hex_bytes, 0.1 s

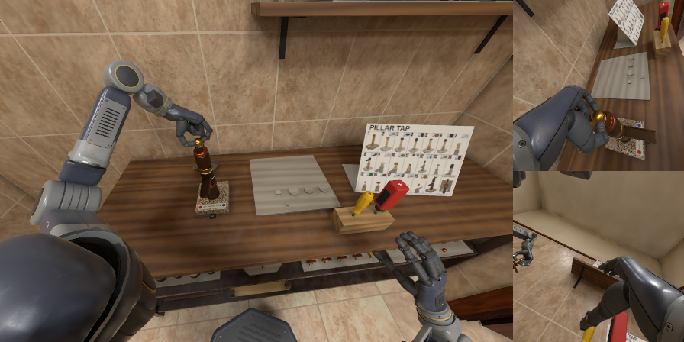R 332 438 172, -46 -7 89, -5 -99 -11, 96, tips 15 -12 123, 21 106 124, 4 106 125, -13 107 122, -28 104 102. L -186 323 457, 9 98 -15, -76 -2 -65, 10, tips 18 -30 106, 18 -63 108, 6 -45 62, -10 -43 56, -22 -42 51. Base. Head 18 44. Camera 613, 0 70 72, 100 0 0

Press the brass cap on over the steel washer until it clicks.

8008008008008008000008008008008008008008008008008008008008008008007FD7FF81E800800800FFF800800800800800800800800800800800800800800800800800800800800
